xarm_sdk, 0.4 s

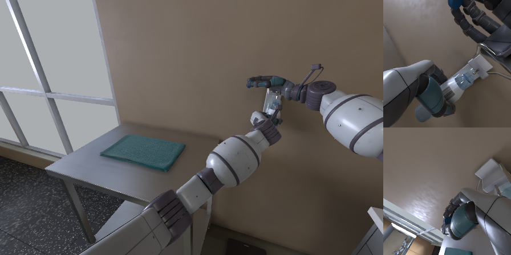R 993 24 423, -13 99 -2, 99 13 0, 20, tips 22 37 153, 30 75 153, 6 80 154. L 1057 -97 244, 76 -61 -22, -62 -78 4, 53, tips 22 -20 153, 30 -92 154, 6 -93 154. Camera 206 30 565, 85 30 -44, 33 -94 0
right.set_servo_cartesian([993.4, 24.1, 422.8, -169.3, -88.7, 87.0])
right.set_gripper_position(142)
right.move_thumb(21.6, 37.0, 152.7)
right.move_index(30.0, 74.8, 153.4)
right.move_middle(6.1, 79.8, 153.7)
left.set_servo_cartesian([1056.7, -96.9, 243.5, 169.5, -77.0, -28.1])
left.set_gripper_position(375)
left.move_thumb(21.8, -19.6, 153.1)
left.move_index(30.0, -91.8, 154.4)
left.move_middle(6.2, -93.3, 154.3)

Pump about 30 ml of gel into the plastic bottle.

right.set_servo_cartesian([994.6, 23.5, 430.7, -112.1, -89.8, 30.0])
right.set_gripper_position(36)
right.move_thumb(23.6, 61.9, 144.6)
right.move_index(29.1, 62.5, 148.8)
right.move_middle(7.0, 68.7, 149.0)
left.set_servo_cartesian([1057.4, -97.1, 243.0, 169.5, -76.9, -28.1])
left.set_gripper_position(271)
left.move_thumb(23.7, -37.8, 150.9)
left.move_index(29.7, -79.6, 152.3)
left.move_middle(5.5, -88.3, 153.1)
